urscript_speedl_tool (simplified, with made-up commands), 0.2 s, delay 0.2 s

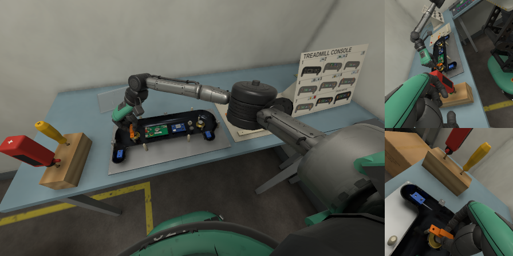R -244 457 349, 4 100 1, -97 4 -23, 1, tips 15 35 124, 16 56 125, 7 45 63, -11 42 56, -22 42 51. L -521 294 96, 0 100 -1, -87 0 -49, 16, tips 17 -25 107, 17 -68 108, 6 -43 74, -10 -41 66, -21 -39 59. Base. Head -15 47. Camera 516, 2 79 62, 100 -2 0

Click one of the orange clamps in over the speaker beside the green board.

right: speedl(in_tool([0.001, -0.003, 0.007, -0.13, 0.01, 0.12]), a=5)
right: rq_move(255)
right: set_thumb([0.000, 0.000, 0.000])
right: set_index([0.000, 0.000, 0.000])
right: set_middle([0.000, 0.000, 0.000])
right: set_ring([0.000, 0.000, 0.000])
right: set_little([0.000, 0.000, 0.000])
left: speedl(in_tool([0.000, 0.000, 0.000, 0.00, 0.00, 0.00]), a=5)
left: rq_move(214)
left: set_thumb([0.000, 0.000, 0.000])
left: set_index([0.000, 0.000, 0.000])
left: set_middle([0.000, 0.000, 0.000])
left: set_ring([0.000, 0.000, 0.000])
left: set_little([0.000, 0.000, 0.000])
set_base([0.000, 0.000, 0.00])
set_head([0.00, 0.00])
